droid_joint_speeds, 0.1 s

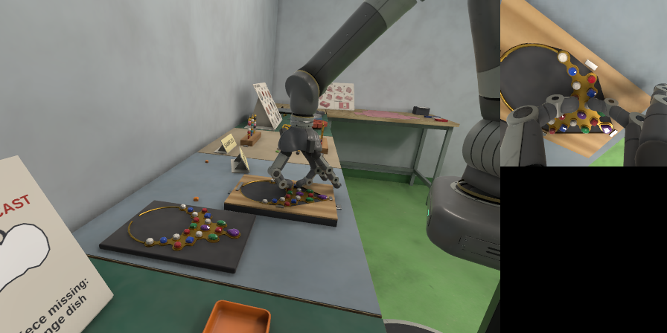R joints -41 18 -36 123 3 50 110, 487 70 830, 1 0 -100, -62 -79 -1, 13, tips 0 -19 156, 30 121 160, 0 17 159, -30 122 159. Torso joints 624. Base. Camera 217 746 1134, 50 -80 -33, -84 -54 5

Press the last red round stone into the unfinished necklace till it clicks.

[0.00, 0.00, 0.00, 0.00, 0.00, 0.00, 0.00, 0.90, 0.000, -0.030, 0.005, 0.000, 0.000, 0.000, 0.000, 0.032, 0.003, 0.000, 0.000, 0.000, 0.000, 0.000, 0.000, 0.00]
